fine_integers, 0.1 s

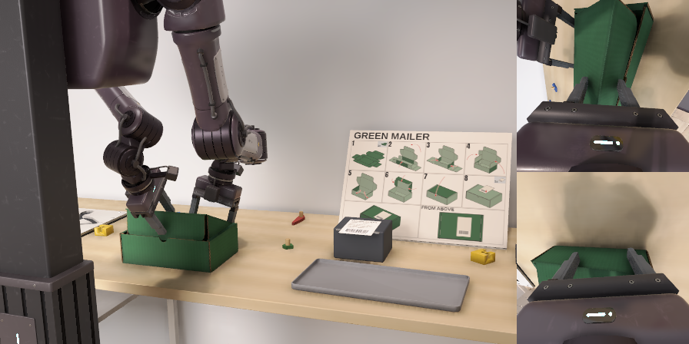R 446 -53 57, -7 26 -96, 2 -97 -26, 90. L 304 -11 113, 60 -7 -80, -80 -8 -59, 55. Base. Camera -894 -745 492, 91 37 -19, 37 -93 -3
44617,-5320,5723,-28769,-362,1039,8974,30397,-1054,11251,-19385,18355,-7176,5489,0,0,0

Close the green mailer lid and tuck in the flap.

44611,-5304,5723,-28771,-389,1062,8974,29885,-1210,11083,-20099,19457,-5470,5960,-6,3,-1
